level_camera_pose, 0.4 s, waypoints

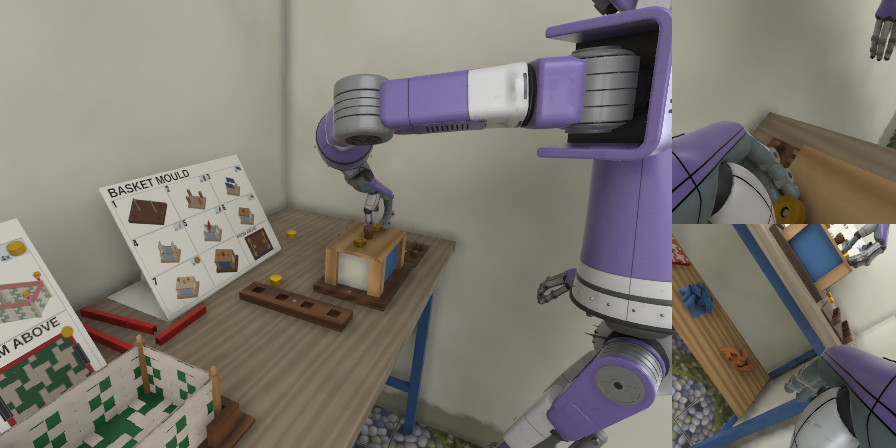R 603 534 876, -6 93 36, -96 -15 25, 96, tips 15 -12 123, 21 106 124, 4 106 125, -13 107 122. L 120 369 963, 0 100 0, -80 0 -60, 20, tips 16 -29 124, 25 -63 125, 7 -65 125, -10 -43 55. Base. Camera 1303, 1 36 93, 100 -4 0
R651633469494593536404485525096t500500500i500500500m500500500r500500500 L530592491500600500420500440020t500500500i500500500m500500500r500500500 B500500500

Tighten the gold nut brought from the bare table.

R651634469 L530592491500600500400500503006t500480494i498509497m499510496
